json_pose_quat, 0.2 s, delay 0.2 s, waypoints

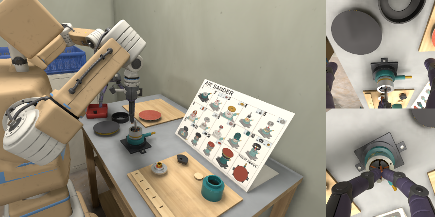R 379 -27 129, -1 0 -100, 50 86 0, 0, tips 0 -6 146, 0 9 147. L 381 155 136, 0 -34 -94, 100 -1 0, 126, tips 0 75 146, 0 -74 147. Base. Camera 39 -721 524, 53 74 -41, 83 -56 5
{"right": {"position": [0.379, -0.027, 0.129], "rotation": [0.003, -0.260, -0.966, 0.001], "gripper": 0.000, "thumb": [0.000, -0.006, 0.146], "index": [0.000, 0.009, 0.147]}, "left": {"position": [0.381, 0.155, 0.136], "rotation": [0.124, 0.700, 0.693, -0.122], "gripper": 0.126, "thumb": [0.000, 0.075, 0.146], "index": [0.000, -0.074, 0.147]}, "base": [0.000, 0.000, 0.000]}

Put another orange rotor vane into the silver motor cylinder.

{"right": {"position": [0.380, -0.027, 0.114], "rotation": [0.001, -0.260, -0.966, -0.001], "thumb": [0.000, 0.000, 0.143], "index": [0.000, 0.000, 0.143]}}
